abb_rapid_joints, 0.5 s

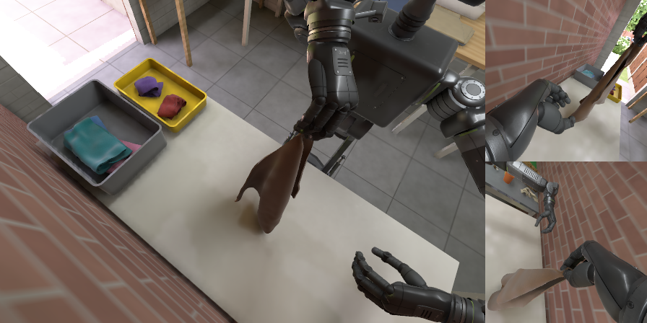R joints 152 30 -117 100 124 -47 3, 436 -31 544, 30 -1 -95, 54 83 16, 0, tips 10 47 121, 18 52 125, 3 56 125, -12 45 119, -28 51 109. L joints 78 51 -60 70 133 -78 -3, 508 215 378, -44 -67 -60, -80 60 -7, 28, tips 15 -25 124, 21 -68 125, 4 -68 125, -12 -69 122, -27 -71 109. Torso joints 351. Base. Camera 714 -11 892, -38 -20 -90, -60 80 7
T_ROB_R: MoveAbsJ [152.1,30.3,-116.6,99.5,123.9,-47.4,3.1], vmax, fine, tool0;
T_ROB_R: g_MoveTo 0.0;
T_ROB_R: Set_thumb [10.2,47.0,121.4];
T_ROB_R: Set_index [18.4,52.5,124.5];
T_ROB_R: Set_middle [3.0,55.7,125.5];
T_ROB_R: Set_ring [-11.8,45.1,119.3];
T_ROB_R: Set_little [-27.7,51.3,109.5];
T_ROB_L: MoveAbsJ [78.3,51.4,-59.9,70.1,133.5,-77.6,-2.6], vmax, fine, tool0;
T_ROB_L: g_MoveTo 28.0;
T_ROB_L: Set_thumb [14.8,-25.1,124.4];
T_ROB_L: Set_index [21.0,-68.0,125.2];
T_ROB_L: Set_middle [4.1,-68.2,125.2];
T_ROB_L: Set_ring [-12.3,-69.0,121.7];
T_ROB_L: Set_little [-27.3,-70.5,109.2];
Set_torso [351.3];
Set_base [0.0,0.0,0.0];

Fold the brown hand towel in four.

T_ROB_R: MoveAbsJ [151.6,32.4,-116.0,97.3,123.1,-50.9,11.7], vmax, fine, tool0;
T_ROB_R: Set_thumb [19.5,72.9,107.5];
T_ROB_R: Set_index [19.3,36.4,117.0];
T_ROB_R: Set_middle [4.7,45.7,120.3];
T_ROB_R: Set_ring [-11.2,44.8,119.4];
T_ROB_R: Set_little [-27.6,51.2,109.5];
T_ROB_L: MoveAbsJ [68.4,60.9,-60.7,87.0,138.9,-56.9,7.1], vmax, fine, tool0;
T_ROB_L: g_MoveTo 27.6;
T_ROB_L: Set_thumb [14.8,-24.9,124.4];
T_ROB_L: Set_ring [-12.3,-68.4,121.7];
T_ROB_L: Set_little [-27.4,-70.7,109.2];
Set_base [0.1,-0.1,0.0];
